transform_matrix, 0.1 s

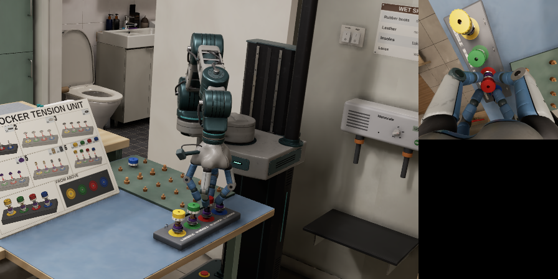R 538 234 87, 0 0 -100, -92 -40 0, 36, tips 0 -27 157, 28 0 157, 0 28 158, -28 0 157. Base. Camera 1753 1059 722, -78 -54 -31, -59 80 9
matrix: 0.402 -0.916 -0.003 0.538 -0.916 -0.402 0.000 0.234 -0.001 0.003 -1.000 0.087; gripper: 0.036; thumb: 0.000 -0.027 0.157; index: 0.028 0.000 0.157; middle: 0.000 0.028 0.158; ring: -0.028 0.000 0.157
base: 0.000 0.000 0.000

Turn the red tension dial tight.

gripper: 0.026; thumb: 0.000 -0.021 0.157; index: 0.023 0.000 0.157; middle: 0.000 0.022 0.158; ring: -0.022 0.000 0.157
